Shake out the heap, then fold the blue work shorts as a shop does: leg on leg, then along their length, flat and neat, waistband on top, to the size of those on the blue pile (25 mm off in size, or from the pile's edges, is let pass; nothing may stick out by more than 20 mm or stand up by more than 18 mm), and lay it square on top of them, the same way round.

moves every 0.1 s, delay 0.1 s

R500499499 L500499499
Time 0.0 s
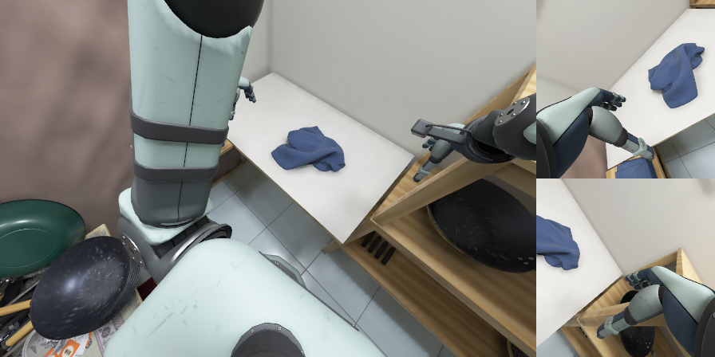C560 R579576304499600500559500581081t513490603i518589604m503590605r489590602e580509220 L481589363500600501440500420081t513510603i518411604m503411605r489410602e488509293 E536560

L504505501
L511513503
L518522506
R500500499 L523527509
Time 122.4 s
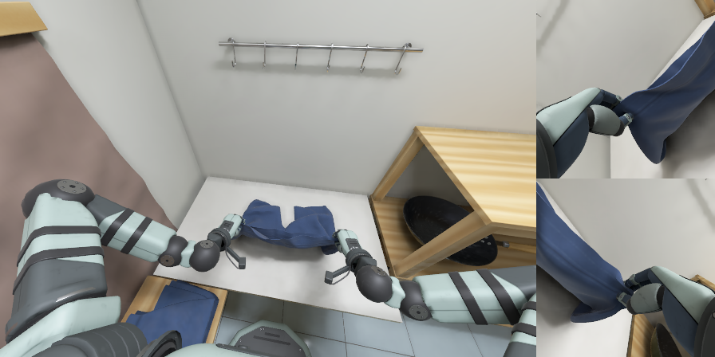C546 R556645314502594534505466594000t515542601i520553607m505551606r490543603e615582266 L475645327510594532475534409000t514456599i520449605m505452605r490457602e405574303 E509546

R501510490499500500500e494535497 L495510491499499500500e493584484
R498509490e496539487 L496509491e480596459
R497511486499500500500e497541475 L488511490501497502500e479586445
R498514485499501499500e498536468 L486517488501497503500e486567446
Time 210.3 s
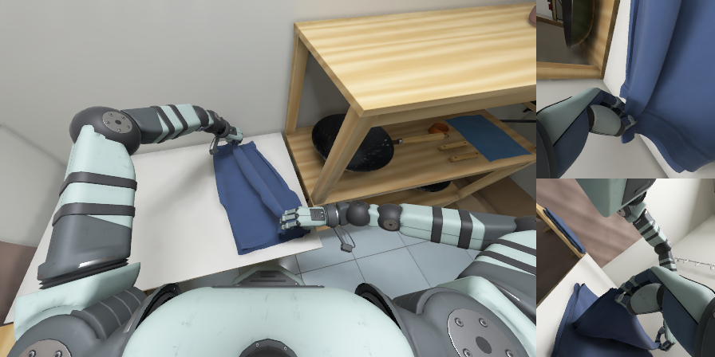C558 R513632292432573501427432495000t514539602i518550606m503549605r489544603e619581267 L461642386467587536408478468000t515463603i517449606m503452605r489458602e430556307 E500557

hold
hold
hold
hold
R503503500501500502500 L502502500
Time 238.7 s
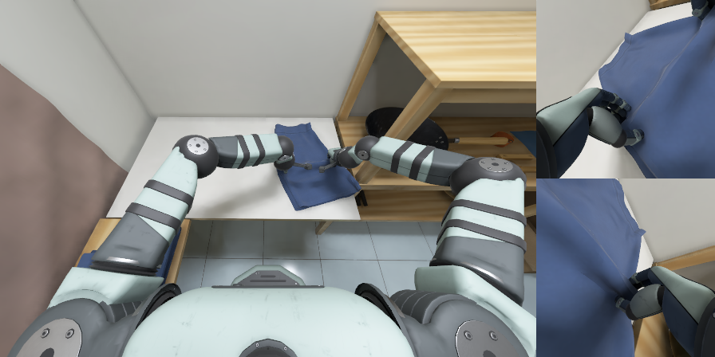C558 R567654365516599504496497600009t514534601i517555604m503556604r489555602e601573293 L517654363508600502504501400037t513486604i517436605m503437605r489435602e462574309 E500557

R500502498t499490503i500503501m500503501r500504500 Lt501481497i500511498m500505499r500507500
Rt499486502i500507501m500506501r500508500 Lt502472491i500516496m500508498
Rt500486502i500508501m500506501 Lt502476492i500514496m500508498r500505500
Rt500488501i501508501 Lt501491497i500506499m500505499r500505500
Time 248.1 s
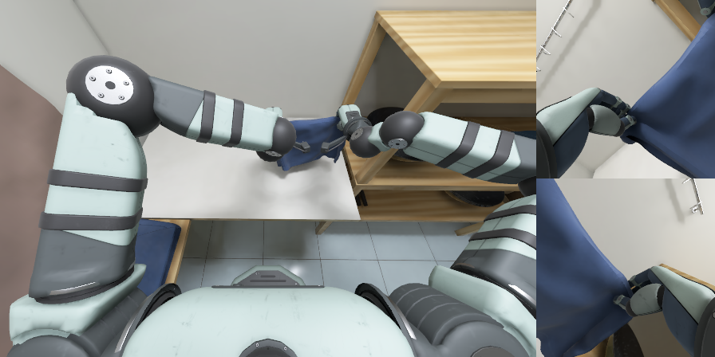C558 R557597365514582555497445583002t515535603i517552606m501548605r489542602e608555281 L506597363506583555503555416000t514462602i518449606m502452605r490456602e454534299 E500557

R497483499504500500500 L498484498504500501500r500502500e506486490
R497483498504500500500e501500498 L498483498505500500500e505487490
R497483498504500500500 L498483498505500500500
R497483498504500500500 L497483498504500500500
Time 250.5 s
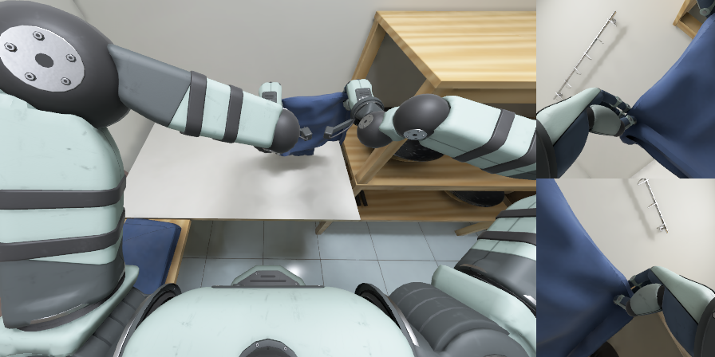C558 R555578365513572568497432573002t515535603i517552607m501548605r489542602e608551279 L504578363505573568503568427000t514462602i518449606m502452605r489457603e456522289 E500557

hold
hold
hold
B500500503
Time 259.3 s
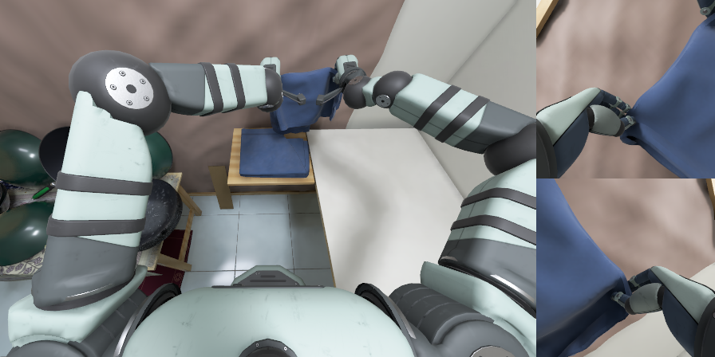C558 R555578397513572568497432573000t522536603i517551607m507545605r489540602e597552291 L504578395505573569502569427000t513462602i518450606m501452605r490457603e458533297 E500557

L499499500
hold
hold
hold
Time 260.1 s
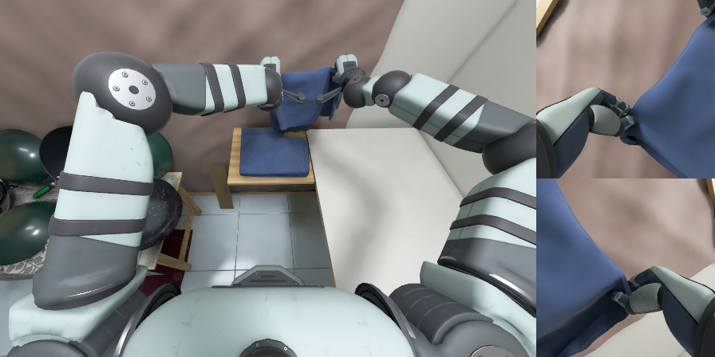C558 R555578397513572568497432573000t522536603i517551607m507545605r489540602e596552291 L505578395505573569502569427000t513462602i518450606m501452605r490457603e458533297 E500557

R492500504501500500500 L491500504501500500500
R489499505 L488500505
R488499506502500500500 L486500506501500500500
R486500507 L485500507502500499500
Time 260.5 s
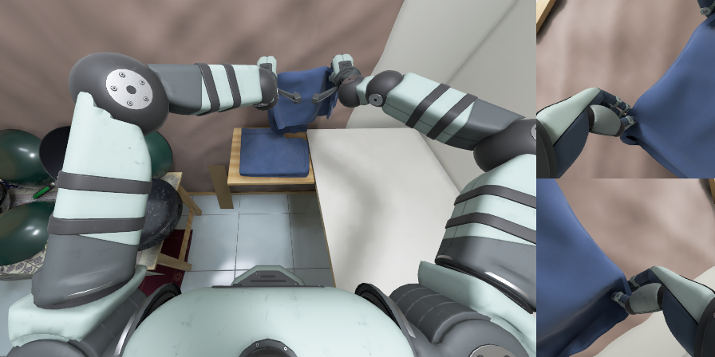C558 R552578400513571569497431572000t522536603i517551607m507545605r489540602e593552294 L501579398505572569502569428000t513462602i518450606m501452605r490457603e456533298 E500557

R487501508502501500500 L485500508
R485500509 L485501509
R485500509502501500500 L483500510502500500500
R484499509502500500500 L482500510
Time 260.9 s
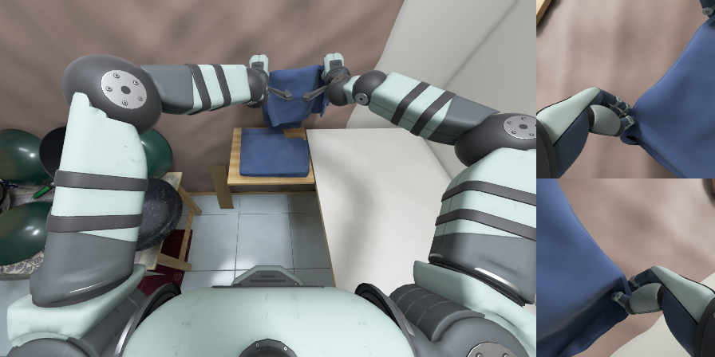C558 R546579404513570570498429571000t522537603i517551607m507545605r489540602e587553298 L495579402506570571502571429000t513462602i518450606m501452605r490457603e453535299 E500557

R484500509502500500500 L482500510502500500500
R484500510502500500500 L482500510502500500500
R484500510502500500500 L482501510502501500500
R484500509502501500500 L483501509502501500500
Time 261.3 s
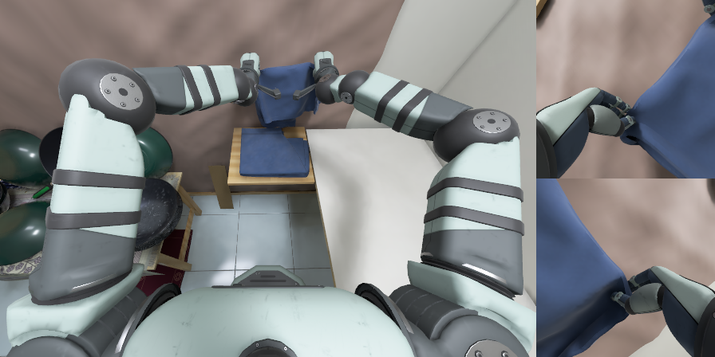C558 R540580409513568572497428569000t522537603i517551607m507546605r489540602e580554302 L488580407506568573502573431000t513462602i518449606m501452605r490457603e449536300 E500557

R485500509502501500500 L483501509
R486500508502500500500 L484500509502500500500
R487499508502500500500 L485500508
R488499507502500500500 L486500507
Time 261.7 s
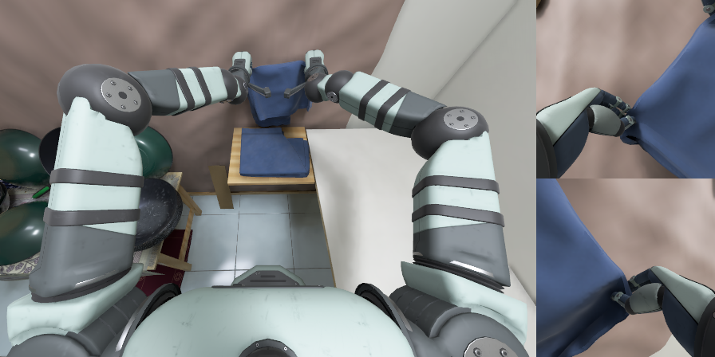C558 R534580413514567573498426568000t522537603i517551607m507546605r489540602e573555304 L482581411506567574501574433000t513462602i519449606m501452605r490457603e447538301 E500557

R488500506502500500500 L487499506502500499500
R490500505 L489500505
R493500504501501500500 L491499504
hold
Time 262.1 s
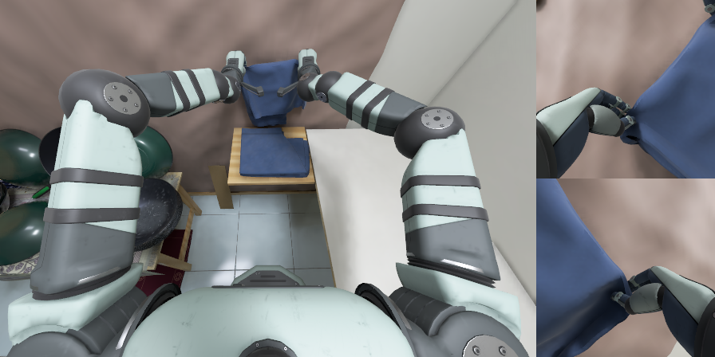C558 R530581416514565574498425566000t522537603i517551607m507546605r489540602e567557306 L477581414507566575502575434000t513462602i519449606m501452605r490457603e445540302 E500557

R499498499501500501500 L498499499
hold
hold
hold
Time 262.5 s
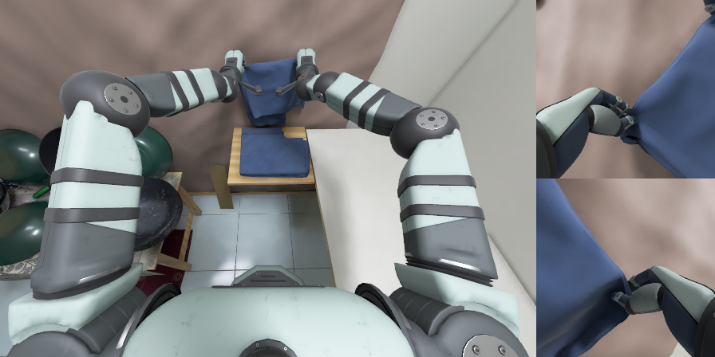C558 R529581416514565575498425566000t522537603i517551607m507546605r489540602e567557306 L477581415507566575502575434000t513462602i519449606m501452605r490457603e445540303 E500557

R500499498
hold
hold
hold
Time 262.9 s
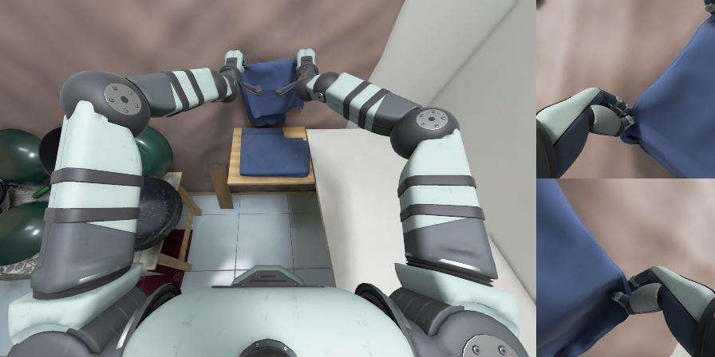C558 R529581416514565575498425566000t522537603i517551607m507546605r489540602e567557306 L477581415507566575502575434000t513462602i519449606m501452605r490457603e445540302 E500557

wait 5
L499497498
L499495499
R500499498 L499493499
L499492499
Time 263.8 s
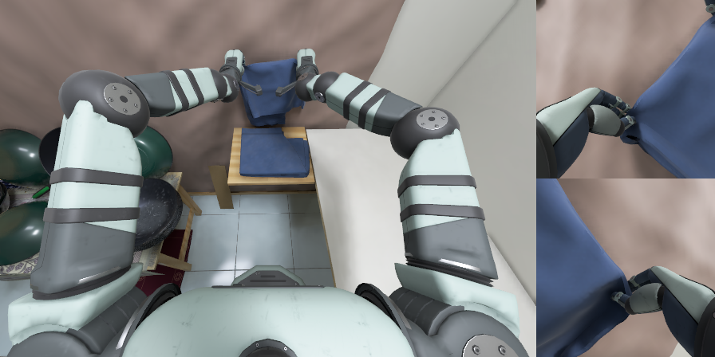C558 R530581416514565575498425566000t522537603i517551607m507546605r489540602e567557306 L477580415507566575502575434000t513462602i519449606m501452605r490457603e445540302 E500557

R500500499 L498492499
L498492499
L498492499
R500499498 L498493499
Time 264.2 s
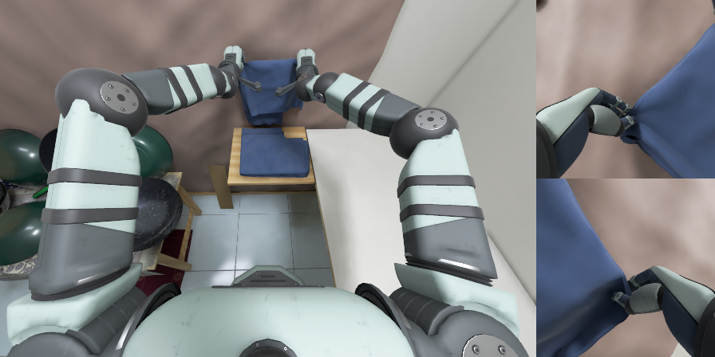C558 R529581417514565575498425566000t522537603i517551607m507546605r489540602e567557306 L476577415507566575502575434000t513462602i519449606m501452605r490457603e445539302 E500557

hold
Rm497488493
hold
hold
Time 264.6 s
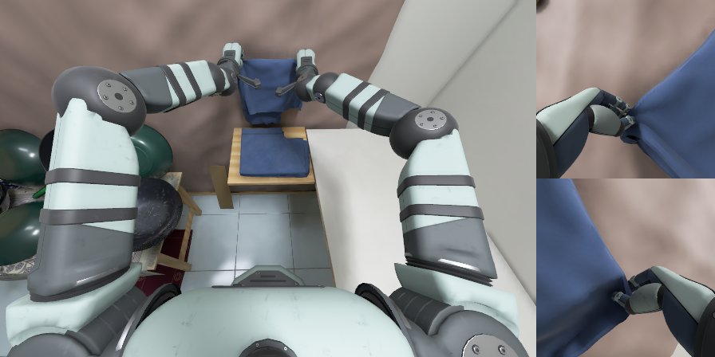C558 R529581417514565575498425566000t522537603i517551607m507546605r489540602e567557306 L476576415507566575502575434000t513462602i519449606m501452605r490457603e445538302 E500557

hold
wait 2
R500503498 L499503498
R500508498501500500500 L499508498501500500500
R499511498e498511503 L498511498
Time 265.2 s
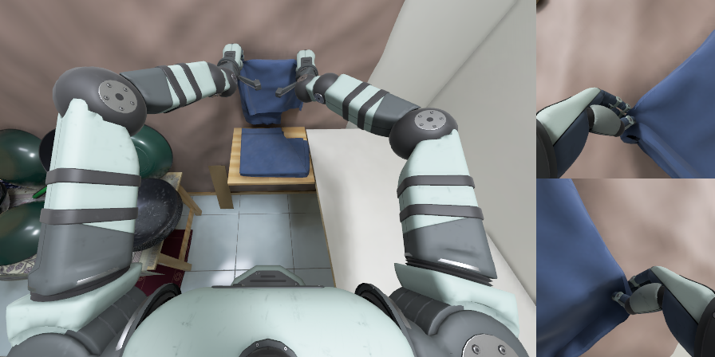C558 R529583417514565575498425566000t521537603i517552607m506545605r489540602e567558307 L476578415507566575502575434000t513462602i519449606m501453605r490457603e445539302 E500557

R499511498501501500500 L498510498501500500500
R500510497501501500500 L498509497502500500500
R499509496502500500500 L498510496
R500511493 L499511493
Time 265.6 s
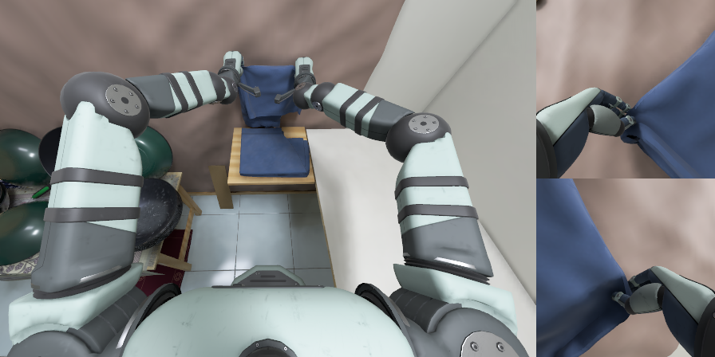C558 R529588416514564576498424565000t521537603i517552607m506545605r489540602e567560307 L475583415507564576502576436000t513462602i519449606m501453605r490458603e444541303 E500557

R501513490 L500512490501500500500
R501514488 L500513488
R501513488501500500500 L500513487
R501513488 L499513488501499500500
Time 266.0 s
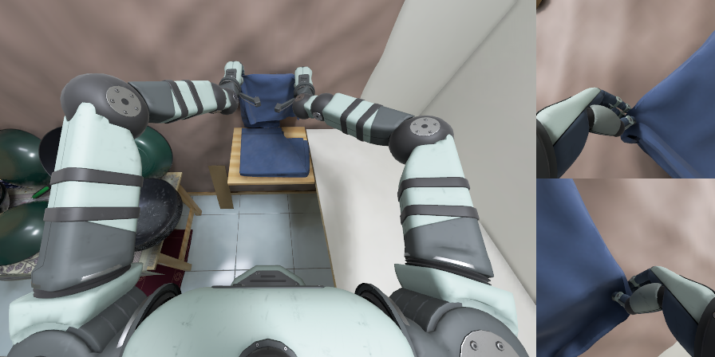C558 R529594412514563576498423564000t521537603i517552607m506545605r489540602e570562307 L476589411507564577502577436000t513462602i519449606m501453605r490458603e443541303 E500557

R501514488501500500500 L499513488
R501514488t498535476 L500514488501500500500
R501514488501501500500 L500514488
R500513488 L500514487501500500500
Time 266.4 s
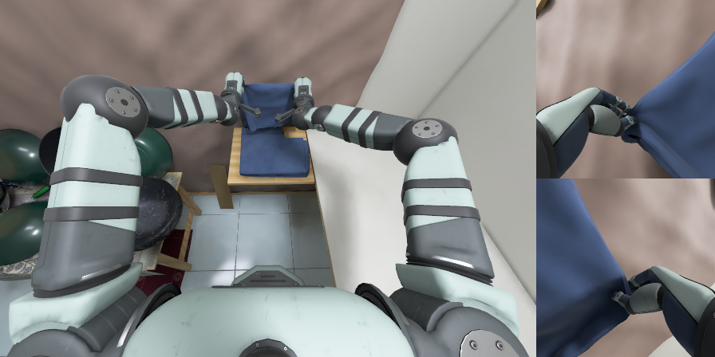C558 R529599408514562577498422563000t522537603i517552607m506545605r489540602e572562306 L476594407506563578502578437000t513462602i519449606m501453605r490458603e443542303 E500557

R500513488501500500500 L500513487501500500500
R500511487 L500511487
R501509487 L500509487
R501507487 L499507487
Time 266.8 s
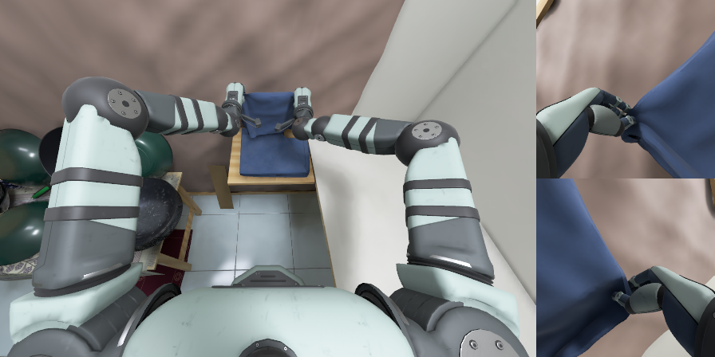C558 R529605403514561578498422562000t522537603i517552607m506545605r489540602e573563306 L476600402506562578502578438000t513462602i519449606m501453605r490458603e442543304 E500557

R501507487e505505499 L499507487
R500507486 L500507486
R501507487 L500507487
R501504492 L500503492
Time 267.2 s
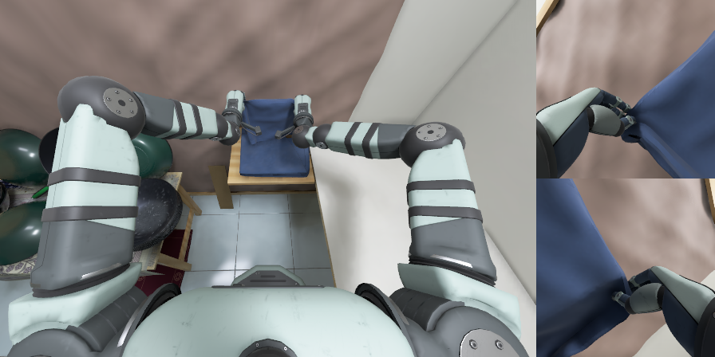C558 R529608399514562578498422562000t522537603i517552607m506545605r489540602e575564306 L476603398506562578502578438000t513462602i519449606m501453605r490458603e442542304 E500557

hold
L499499499
hold
hold
hold
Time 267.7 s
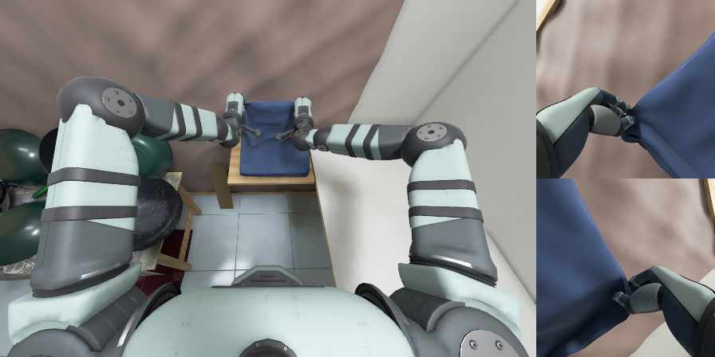C558 R529609398514561578498422562000t522537603i517552607m506545605r489540602e576564305 L476604397506562578502578438000t513462602i519449606m501453605r490458603e441542304 E500557

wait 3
R500501494 L500501493
R500503490 L500503488
R500504488 L500504486
R501504488 L500504486
R501504488 L500505486
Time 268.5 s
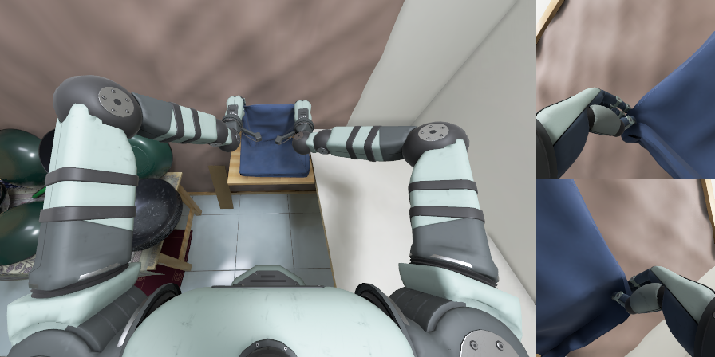C558 R529610394514562578498422562000t522537603i517552607m506545605r489540602e577563305 L476605393506562578502578438000t513462602i519449606m501453605r490458603e440542303 E500557

R501504488 L500505486
R500504488 L499505487i497528486
R500505488 L499505487
R500506489 L499507487
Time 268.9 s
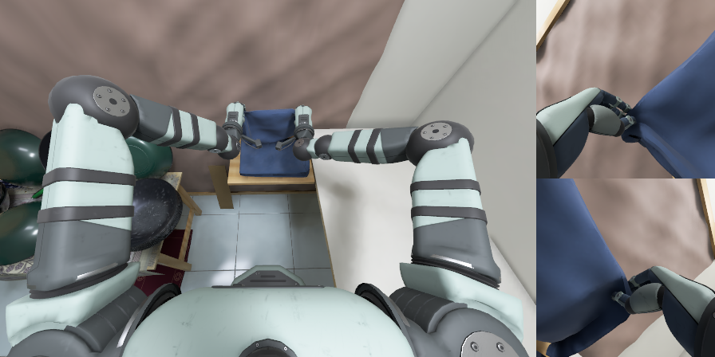C558 R529612390514561578498422562000t522537603i517552607m506545605r489540602e577562305 L476607388506562578502578438000t513462602i519450606m501453605r490458603e439542303 E500557

R500508489 L500508488
R501508489 L500509488r500501499
R501509489 L500510488
R501508490 L500510488
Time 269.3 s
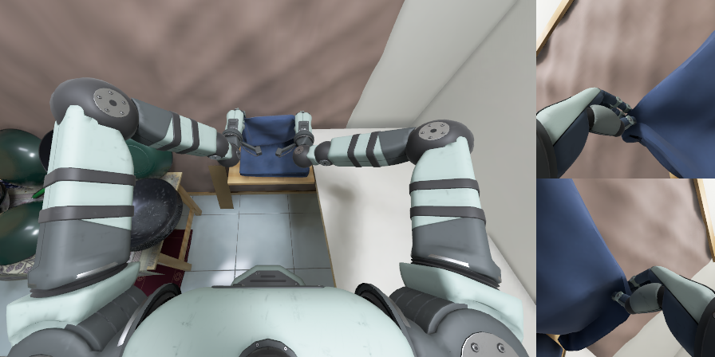C558 R530616386514562578498422562000t522537603i517552607m506545605r489540602e576562305 L476612383506562578502578438000t513462603i519450606m502453605r490458602e439544304 E500557

R500507490 L499508489r500501500
R500504493 L499505493
hold
hold
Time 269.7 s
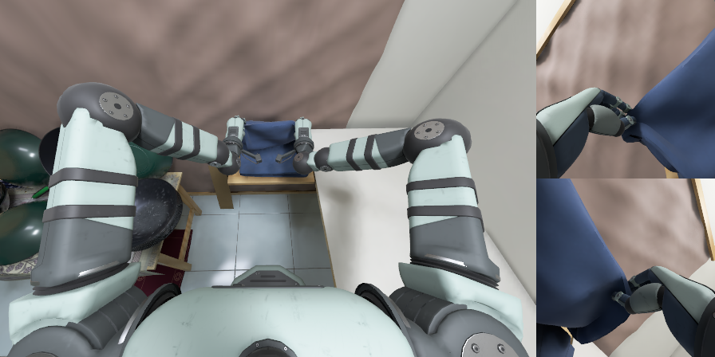C558 R530619383514561578498422562000t522537603i517552607m506545605r489540602e575562305 L476615380506562578502578438000t513462603i519450606m502453605r489458602e438545305 E500557

L500499498
hold
hold
hold
R500506493 L500506493
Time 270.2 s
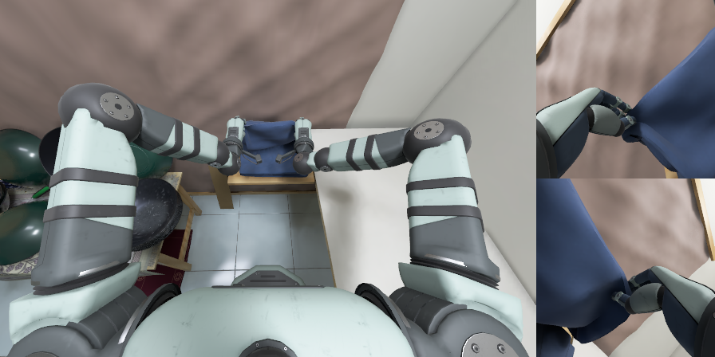C558 R530619383514562578498422562000t522537603i517552607m506545605r489540602e575562305 L476615380506562578502578438000t513462603i519450606m502453605r489458602e438545305 E500557

R501512487 L500513486
R500515483 L500517482
R500514484 L499516482
R500515484 L499517482
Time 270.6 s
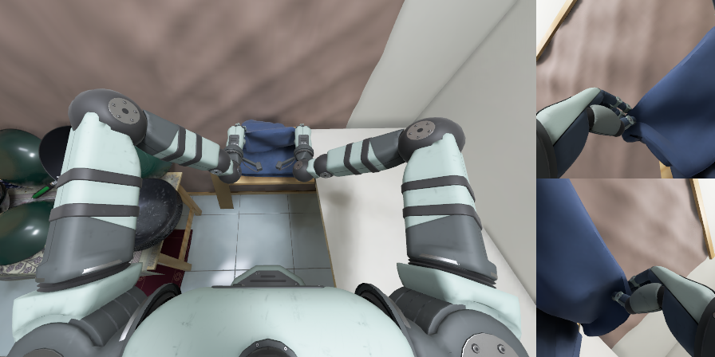C558 R530625377514562578498422562000t522537603i517552607m506545605r489540602e572562306 L476621374506562578502578438000t513462603i519450606m502453605r489458602e438549306 E500557

R501515484 L500517482
R501515483 L500517482
R501515483501500500500 L500517483
R501515484 L500516483
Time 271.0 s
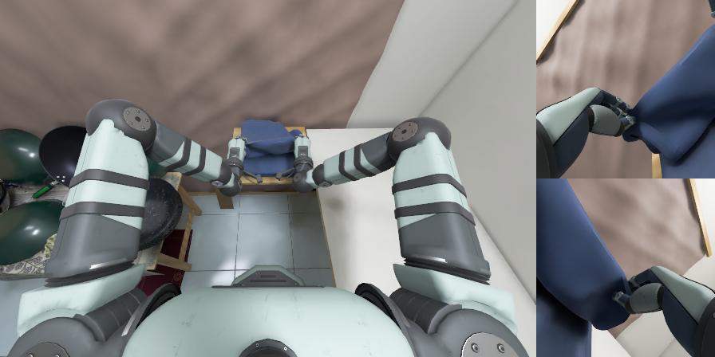C558 R530631372514562578498422562000t522537603i517552607m506545605r489540602e569562307 L476628368506562578502578438000t513462603i519450606m502453605r489459602e439553307 E500557

R500514485 L500517483
R501513486 L500516484
R501512487 L500514485
R501511487 L500513486
